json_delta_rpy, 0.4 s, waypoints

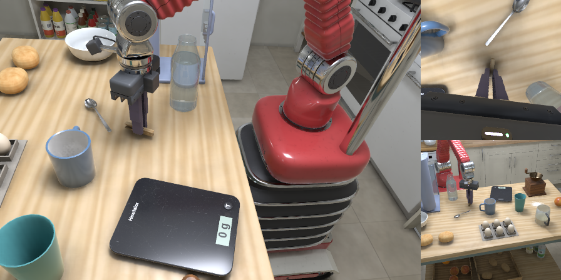R 543 170 938, 0 -1 -100, -45 -89 1, 9. Camera 504 740 1452, -17 -70 -69, -99 13 11

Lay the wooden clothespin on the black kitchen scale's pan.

{"arm": {"position": {"x": -3.1, "y": 12.8, "z": 32.1}, "grip": 0.00}}
